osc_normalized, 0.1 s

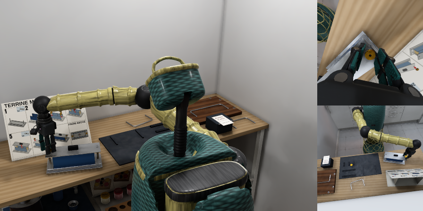R 717 365 114, 0 0 -100, 94 34 0, 36. Base. Camera -885 509 1073, 82 -38 -43, -41 -91 1

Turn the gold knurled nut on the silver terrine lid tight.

[0.000, 0.000, 0.000, 0.000, 0.000, 0.306, 0.36, 0.000, 0.000, 0.000]
